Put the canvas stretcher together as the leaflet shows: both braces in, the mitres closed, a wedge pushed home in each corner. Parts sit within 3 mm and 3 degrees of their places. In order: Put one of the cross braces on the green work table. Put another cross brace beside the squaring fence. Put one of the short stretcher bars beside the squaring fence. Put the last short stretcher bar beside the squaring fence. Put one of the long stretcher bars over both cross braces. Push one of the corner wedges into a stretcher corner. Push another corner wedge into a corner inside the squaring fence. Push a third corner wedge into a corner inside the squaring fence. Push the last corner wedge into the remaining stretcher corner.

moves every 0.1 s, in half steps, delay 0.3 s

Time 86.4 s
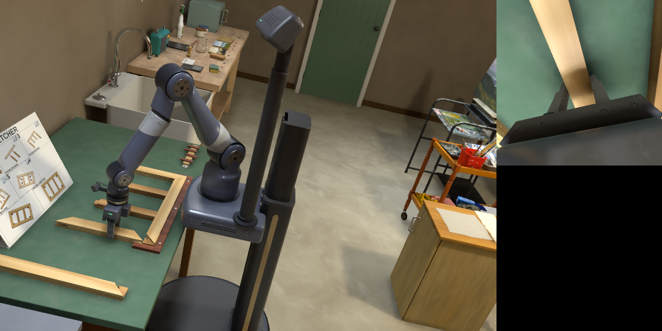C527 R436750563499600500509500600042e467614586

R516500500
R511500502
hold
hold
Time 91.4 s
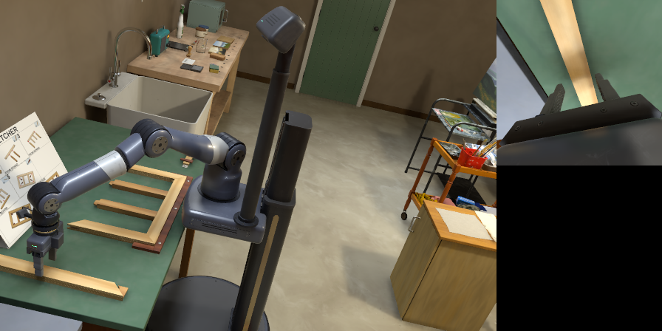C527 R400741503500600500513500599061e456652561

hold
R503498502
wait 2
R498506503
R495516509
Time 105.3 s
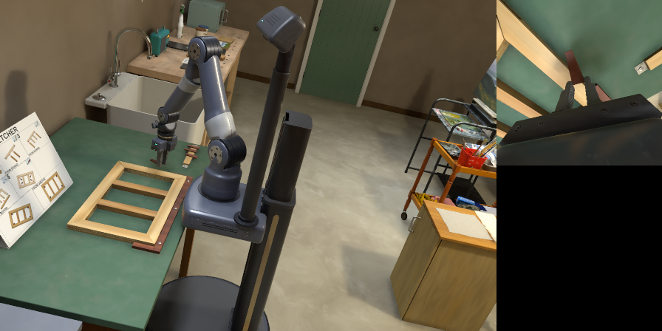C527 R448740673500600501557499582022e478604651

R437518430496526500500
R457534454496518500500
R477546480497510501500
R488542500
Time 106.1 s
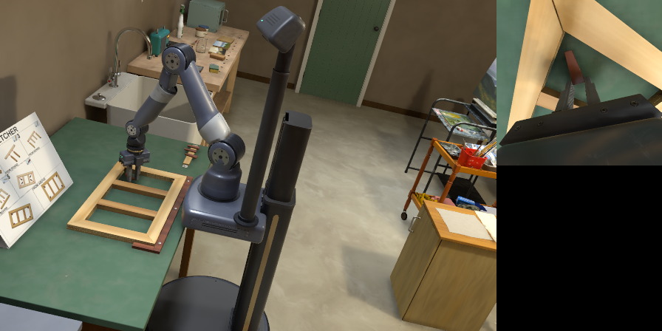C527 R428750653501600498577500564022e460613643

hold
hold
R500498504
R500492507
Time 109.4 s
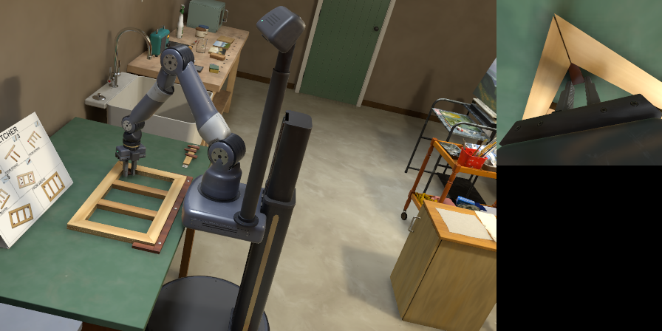C527 R423749662501600498577500564022e459615647

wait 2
R502500501500500500510
R502500501500500500505
hold
R501498498
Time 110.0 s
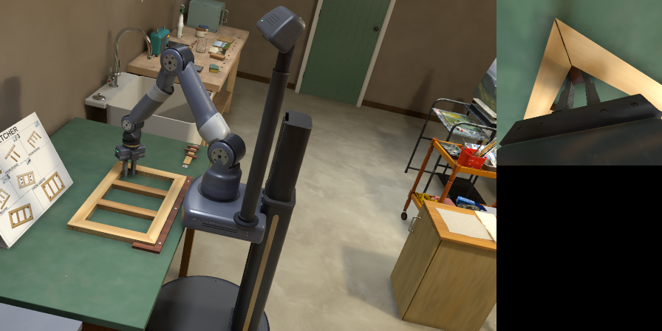C527 R422749662501600498577500564022e459616647

R501496498
R505488496
R509476493
R511460490
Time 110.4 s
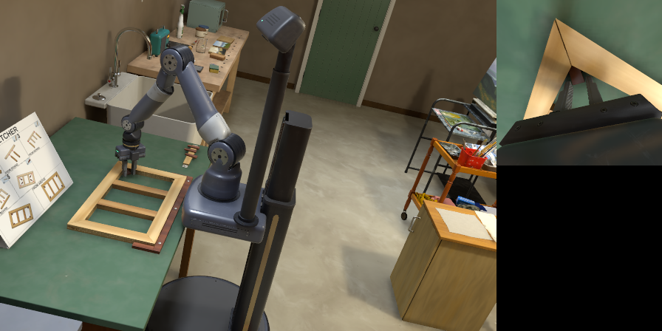C527 R422749662501600498577500564027e459615647

R511452490
R507458495
R510470506500498500500
R527480525502492501500
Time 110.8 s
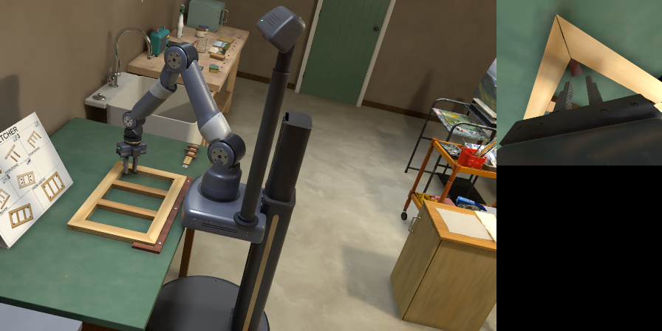C527 R424743660501600498577500564027e462612645

R545486545502486501500
R566494566502480501500
R579502579502478501510
R587506586503476502500
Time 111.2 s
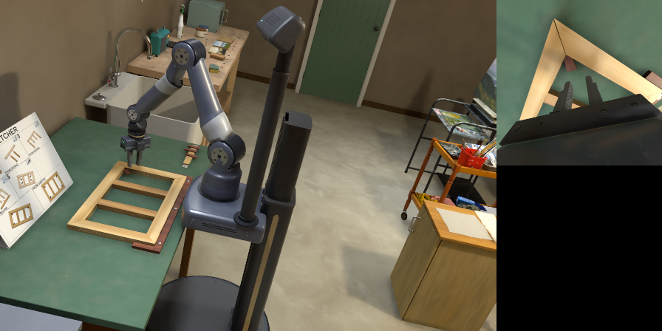C527 R430737665501600499573500568027e471606645

R588506587502474504500
R587506586502474504500
R585506585503474502500
R588508587503474502500
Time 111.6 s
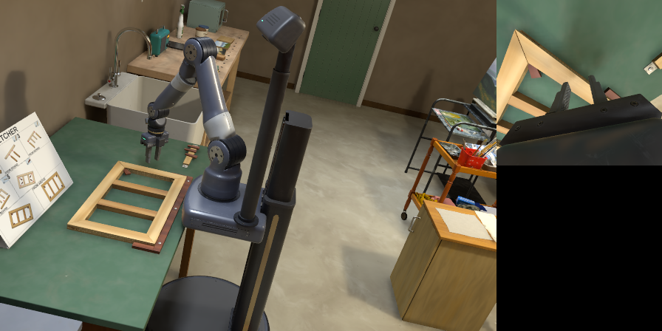C527 R447738683499600500560501580037e480605655

R588508587503474502500
R588506587503476502500
R586506587503476502500
R581508583503476502500
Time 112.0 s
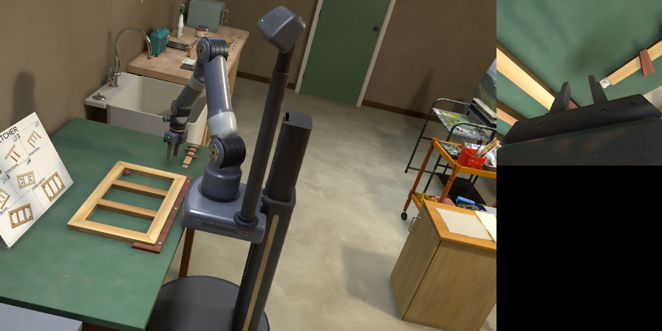C527 R466739701496600501543501590037e490606665

R574506576502476501500
R557504557502482501500
R534502536502490501500
R516500516
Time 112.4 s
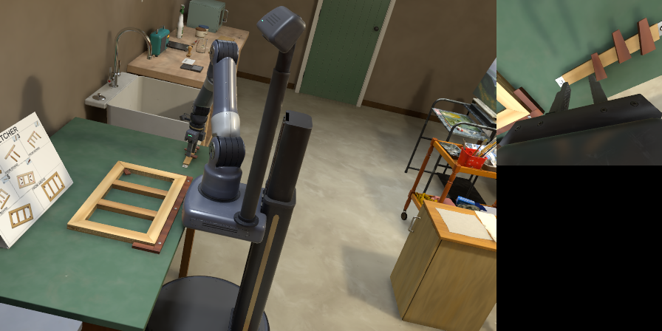C527 R484741719494600501526500597037e500610675

R504500505
hold
hold
hold
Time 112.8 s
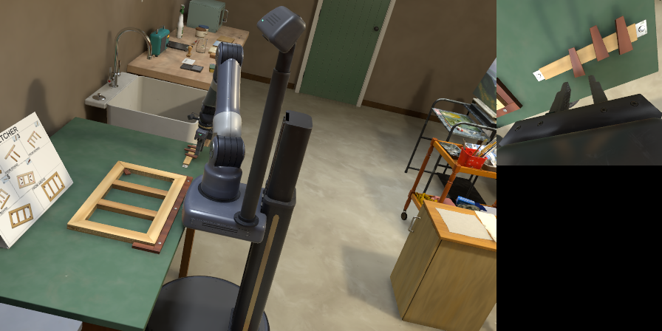C527 R488741724493600501522500598037e503611678

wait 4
R498508499
R497516501
R498526503
R498530503
R499524502
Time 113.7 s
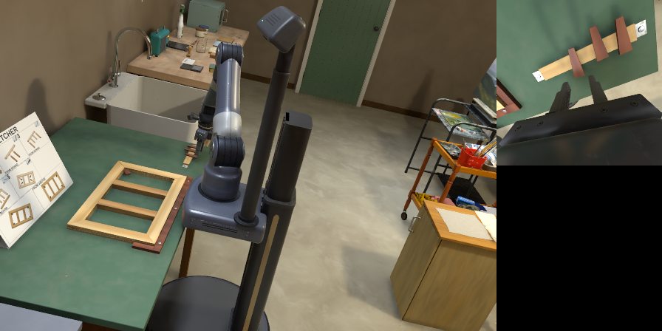C527 R488742724493600502522500598037e503612679

R501514498500500500496
R501506498
hold
hold
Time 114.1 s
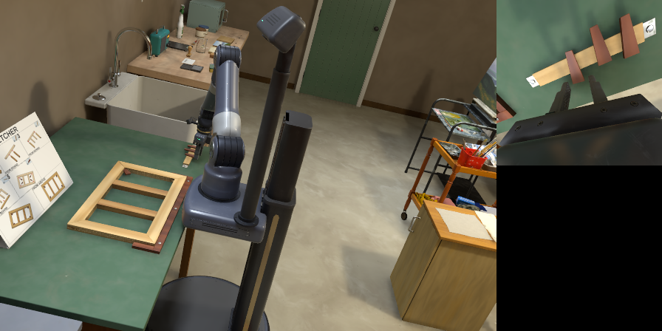C527 R488748725493600502522500598037e502615683

R499500497500500500467
hold
hold
R500498500
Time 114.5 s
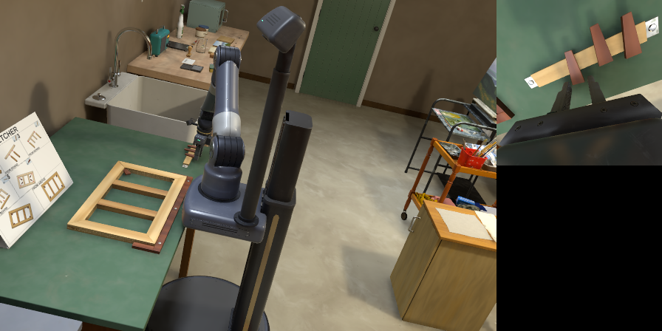C527 R488748725493600501522500598029e502616683

R500496500
R500486500
R499474497
R495462485500510500500
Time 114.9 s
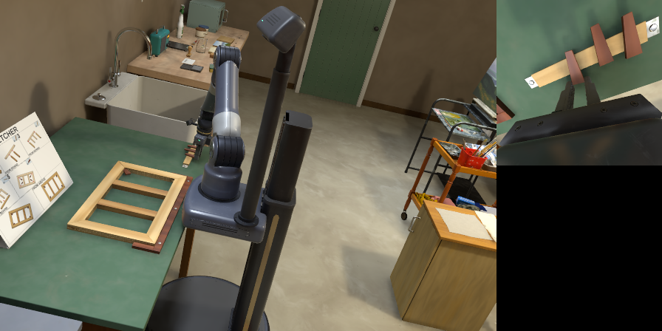C527 R488748725493600501522500598022e502616683

R486456469500526500500
R471470439499552497500
R459486411498574496500
R451498397497586498500
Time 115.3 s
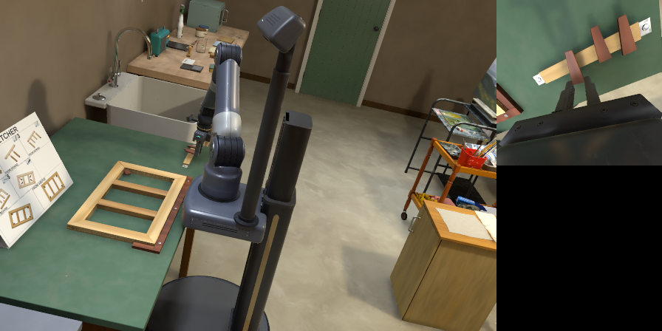C527 R487742723493600502527500596022e502612679

R451500395497592498500
R448500391497594498500
R450500392496592500500
R448502386495596501500
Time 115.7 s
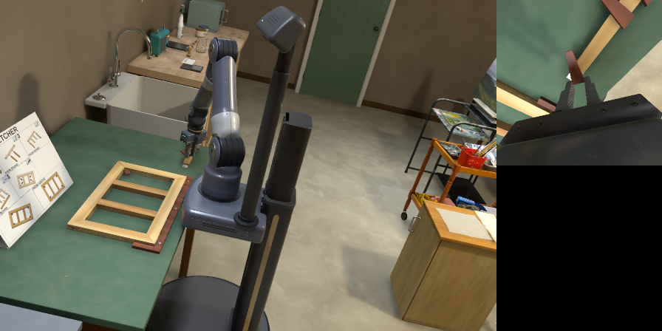C527 R476739701498600503580500560022e495604665

R447502385495598501500
R445500384495600501500
R446500387495600501500
R450506396495592504500
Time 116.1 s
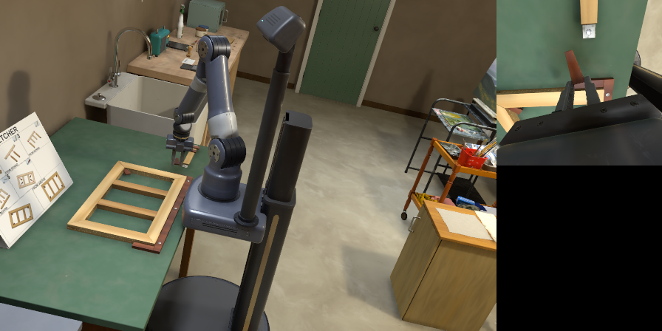C527 R465740677500600502600500495022e487602654

R453514405495582504500
R467530434496558502500
R483546467497532501500
R496546491499514502500
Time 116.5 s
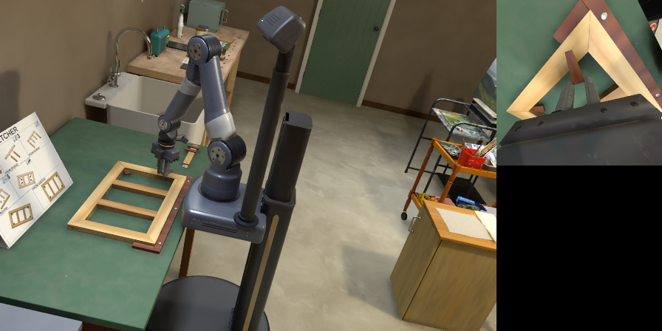C527 R454741654499600499575500434022e478601642

R505536503
R509522508
R509510508
R508506507
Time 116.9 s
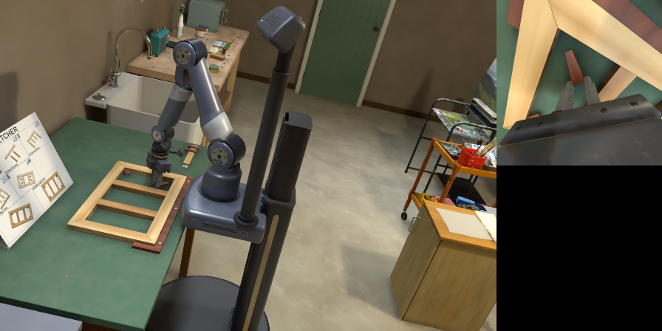C527 R453750650498600499564500423022e468608644

hold
hold
R505498503
R509490508
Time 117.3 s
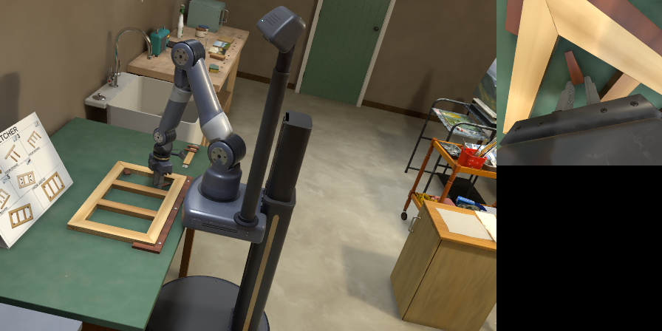C527 R454751651498600499564500423022e468608646

R511488509
R509492508
R504496505
hold
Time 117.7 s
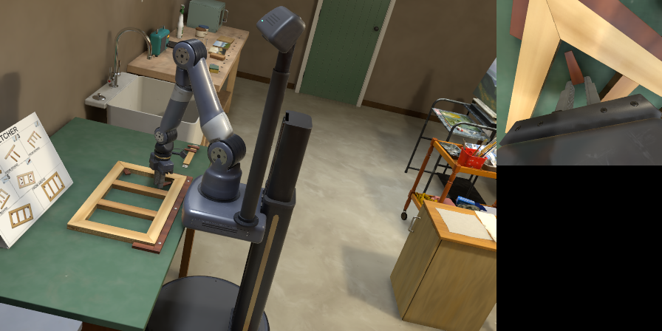C527 R455749652498600499564500423022e470607646

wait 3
R502500501
hold
hold
R502500501
hold
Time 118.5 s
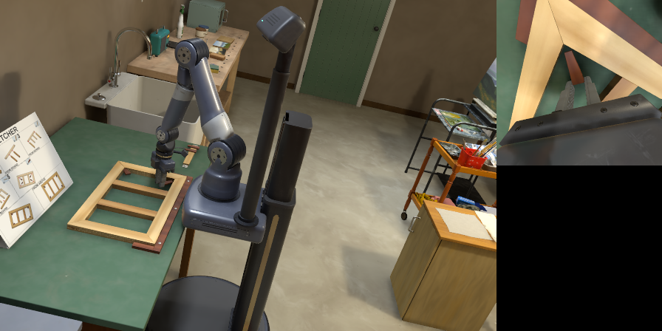C527 R456749653498600499564500423022e471607647

hold
R503498502
R507498504
R510500506
R511500509
R515500511
R518498513
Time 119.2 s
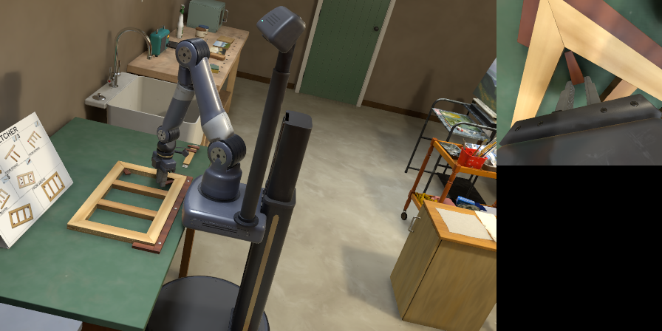C527 R457749654498600499564500423022e471607647

R518498513
R514500513
R510500511
R508500507
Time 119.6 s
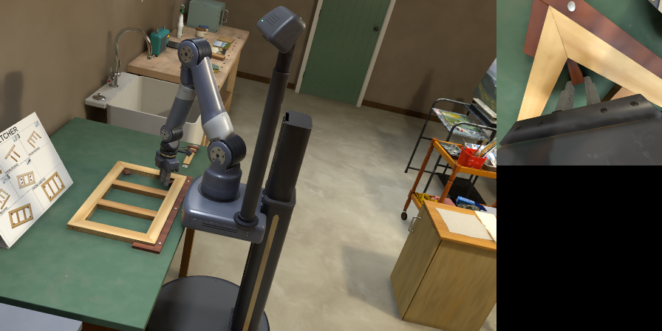C527 R461749656498600499564500423022e473606650

hold
R502500501
hold
hold
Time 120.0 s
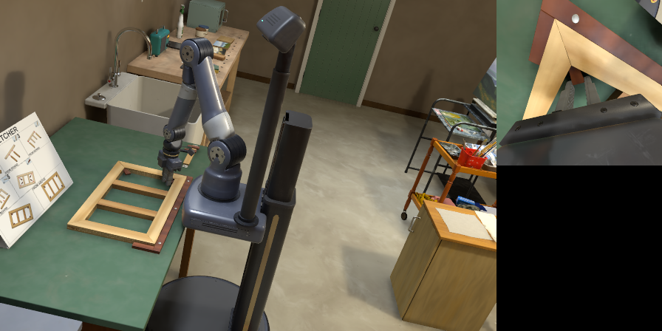C527 R462749658498600499564500423022e474606651

R500500500500498500510
R500500500500498500505
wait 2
R498492499
R496482495
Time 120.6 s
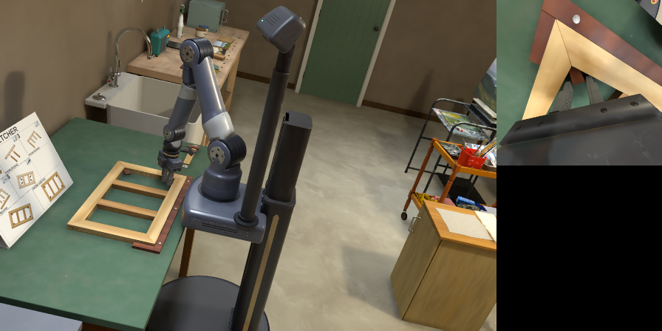C527 R462749658498600499565500424027e474606651

R492468493
R492454490
R494454494
R499466502500498500500
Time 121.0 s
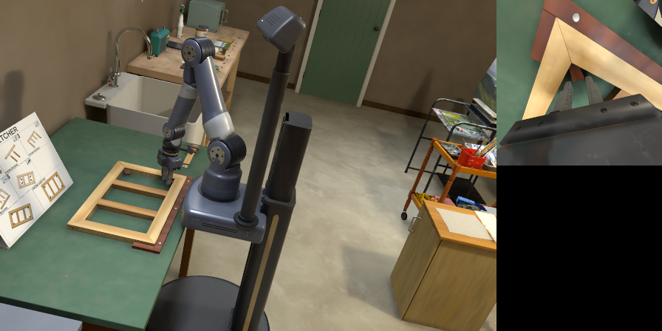C527 R461745657498600499565500424027e477604648

R505478519500484500500
R513482545501464498500
R523490571501442498500
R531500593501422498500
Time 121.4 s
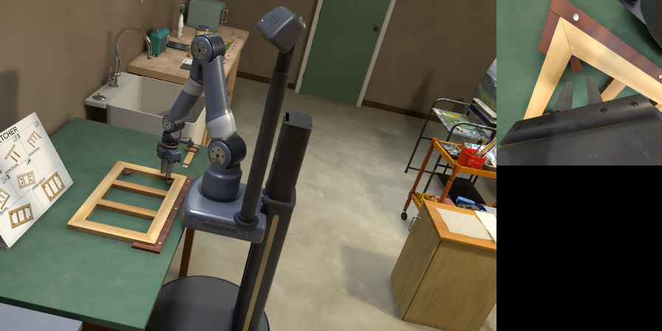C527 R461738658498600499569501427027e485599643

R535506606504412498510
R535506611505410499500
R536506612505408499500
R536508612504408500500
